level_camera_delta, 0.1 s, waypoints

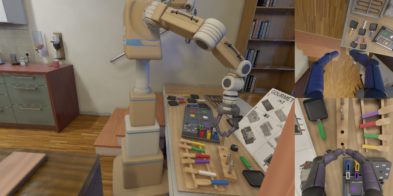R 370 404 623, -5 98 -20, -96 1 29, 7, tips 0 -12 145, 0 11 146. L 360 14 1478, 0 100 0, 18 0 -98, 28, tips 0 23 146, 0 -22 146. Base. Camera 515, 1 35 94, 100 -3 0

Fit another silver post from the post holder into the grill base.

R454476576500522501493t500522488i500468481 L500500501500500500501t500500500i500499500 B500500500
